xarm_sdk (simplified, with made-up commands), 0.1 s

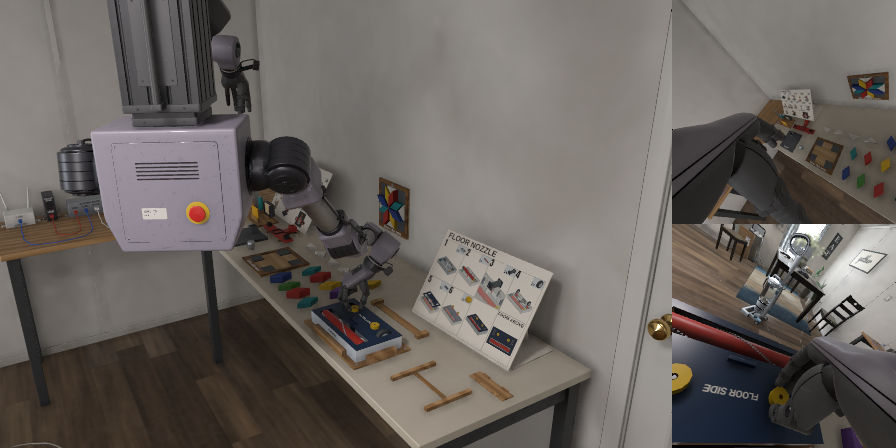R 473 -368 69, 0 2 -100, -15 99 2, 21, tips 14 26 124, 22 62 125, 5 62 125, -12 43 55, -28 40 51. L 643 -31 668, 0 0 -100, -100 0 0, 96, tips 15 12 123, 26 -105 124, 5 -106 125, -16 -106 122, -40 -102 103. Base. Camera -1198 -352 967, 94 2 -35, 1 -100 -2
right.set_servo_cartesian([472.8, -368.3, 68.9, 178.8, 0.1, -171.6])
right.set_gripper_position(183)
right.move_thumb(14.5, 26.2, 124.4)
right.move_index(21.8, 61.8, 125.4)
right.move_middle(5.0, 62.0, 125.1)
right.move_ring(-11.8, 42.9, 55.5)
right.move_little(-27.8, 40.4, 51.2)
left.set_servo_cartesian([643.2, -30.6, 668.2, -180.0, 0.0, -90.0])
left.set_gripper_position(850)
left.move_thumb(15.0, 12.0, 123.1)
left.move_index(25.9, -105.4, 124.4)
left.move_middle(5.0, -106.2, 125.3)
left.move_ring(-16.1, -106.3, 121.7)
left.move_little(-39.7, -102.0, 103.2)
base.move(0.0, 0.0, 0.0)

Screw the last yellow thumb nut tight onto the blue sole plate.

right.set_servo_cartesian([472.8, -368.3, 68.9, 178.8, 0.1, -173.6])
right.set_gripper_position(51)
right.move_thumb(15.4, 36.1, 122.6)
right.move_index(21.8, 55.8, 123.4)
right.move_middle(5.0, 56.9, 124.0)
right.move_ring(-11.8, 42.9, 55.4)
right.move_little(-27.6, 40.4, 51.2)
left.set_servo_cartesian([643.1, -30.6, 667.9, -180.0, 0.0, -90.0])
base.move(0.0, 0.1, 0.0)
